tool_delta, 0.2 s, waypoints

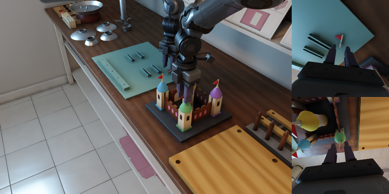R 112 578 740, 0 100 0, 52 0 -85, 27. L 85 694 1143, -6 99 -9, 82 0 -57, 29. Base. Camera 748, -2 61 79, 100 4 0

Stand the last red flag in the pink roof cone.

R500500499 L495501495500507499500 B499500500
